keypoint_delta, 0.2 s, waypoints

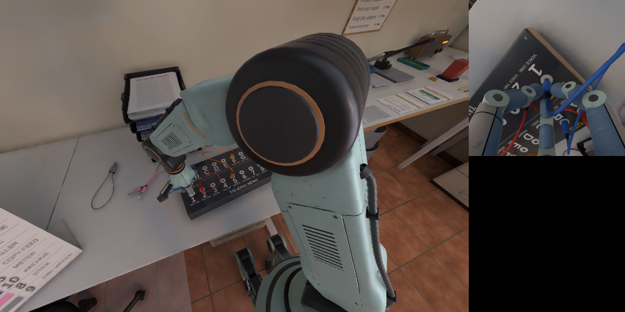R -178 546 269, 1 100 0, -65 1 76, 12, tips 0 -14 146, 13 7 147, -12 7 147. Base. Camera 1394, 0 79 62, 100 0 0

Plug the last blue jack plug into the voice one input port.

R501501501494500507506500493t500504501i495497500m505497500 B500500500
